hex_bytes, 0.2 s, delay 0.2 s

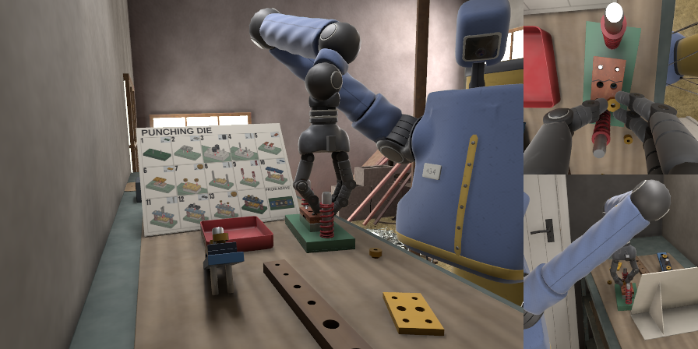R 132 191 778, 0 100 0, 98 0 19, 9, tips 0 -16 176, 15 16 178, -15 15 177. Camera 281, 0 15 99, 100 3 0

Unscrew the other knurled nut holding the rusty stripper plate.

7F67FF8007F67F65ECFFF8006A88BE80090A87E80090E880
